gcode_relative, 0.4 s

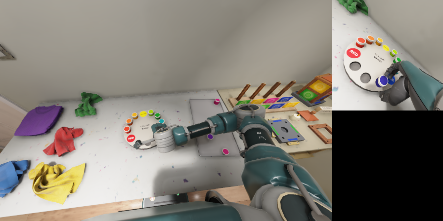R 389 14 74, 0 3 -100, 99 16 1, 44, tips 15 17 124, 24 77 125, 6 76 125, -10 41 62, -22 40 56. Base. Camera 128 -11 653, 61 -6 -79, -11 -99 0

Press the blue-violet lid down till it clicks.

G91 G1 X-11.2 Y-2.0 Z-15.7 A0.5 B0.1 C0.0 S44.3
M100 (ring) 0.1 0.1 2.5
M100 (little) -0.1 0.0 1.1
